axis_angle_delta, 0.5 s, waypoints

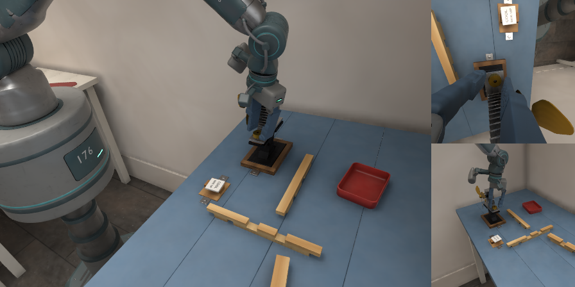R 623 119 934, -18 15 -97, -76 61 24, 34. Base. Camera 733 -509 1340, -28 77 -58, 96 25 -12

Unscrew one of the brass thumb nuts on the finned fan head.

position: 1.4 0.3 -0.2; rotation: -0.01 0.05 -1.00 63.4
base: 0.1 0.0 0.0
